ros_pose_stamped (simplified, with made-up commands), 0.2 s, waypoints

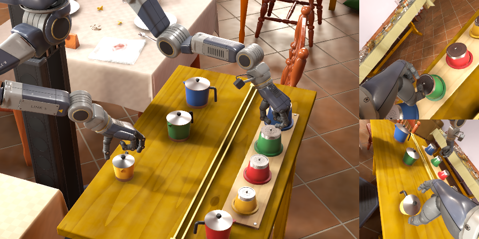R 283 -215 97, 0 1 -100, 70 72 0, 81, tips 15 -1 124, 24 95 125, 6 95 125, -10 40 66, -22 39 60. L 673 73 95, 0 0 -100, -96 30 0, 6, tips 17 -32 106, 18 -62 108, 6 -43 74, -10 -40 66, -22 -39 59. Base. Camera 907 -1376 1159, -29 76 -59, 93 36 0
right_pose: {position: {x: 0.2832, y: -0.2146, z: 0.0967}, orientation: {x: -0.377, y: -0.926, z: -0.002, w: 0.001}}
right_gripper: {position: 0.0812}
right_thumb: {thumb_x: 0.0149, thumb_y: -0.0010, thumb_z: 0.1244}
right_index: {index_x: 0.0239, index_y: 0.0950, index_z: 0.1255}
right_middle: {middle_x: 0.0059, middle_y: 0.0953, middle_z: 0.1252}
right_ring: {ring_x: -0.0098, ring_y: 0.0404, ring_z: 0.0660}
right_little: {little_x: -0.0216, little_y: 0.0394, little_z: 0.0599}
left_pose: {position: {x: 0.6731, y: 0.0734, z: 0.0945}, orientation: {x: 0.594, y: -0.805, z: 0.000, w: 0.001}}
left_gripper: {position: 0.0058}
left_thumb: {thumb_x: 0.0172, thumb_y: -0.0318, thumb_z: 0.1064}
left_index: {index_x: 0.0182, index_y: -0.0618, index_z: 0.1082}
left_middle: {middle_x: 0.0061, middle_y: -0.0434, middle_z: 0.0739}
left_ring: {ring_x: -0.0103, ring_y: -0.0398, ring_z: 0.0659}
left_little: {little_x: -0.0217, little_y: -0.0389, little_z: 0.0594}
base: {forward: 0.0000, left: 0.0000, turn_left: 0.000}

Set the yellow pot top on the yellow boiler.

right_pose: {position: {x: 0.2834, y: -0.2148, z: 0.0638}, orientation: {x: -0.377, y: -0.926, z: -0.003, w: 0.001}}
right_gripper: {position: 0.0825}
right_thumb: {thumb_x: 0.0157, thumb_y: -0.0015, thumb_z: 0.1241}
right_index: {index_x: 0.0237, index_y: 0.0955, index_z: 0.1249}
right_middle: {middle_x: 0.0059, middle_y: 0.0955, middle_z: 0.1252}
right_ring: {ring_x: -0.0106, ring_y: 0.0400, ring_z: 0.0660}
right_little: {little_x: -0.0214, little_y: 0.0394, little_z: 0.0600}
left_pose: {position: {x: 0.6733, y: 0.0734, z: 0.0943}, orientation: {x: 0.594, y: -0.805, z: 0.000, w: 0.001}}
left_gripper: {position: 0.0059}
left_thumb: {thumb_x: 0.0171, thumb_y: -0.0320, thumb_z: 0.1064}
left_index: {index_x: 0.0182, index_y: -0.0617, index_z: 0.1081}
left_middle: {middle_x: 0.0058, middle_y: -0.0436, middle_z: 0.0736}
left_ring: {ring_x: -0.0104, ring_y: -0.0400, ring_z: 0.0650}
left_little: {little_x: -0.0218, little_y: -0.0399, little_z: 0.0582}
base: {forward: 0.0006, left: -0.0006, turn_left: 0.000}
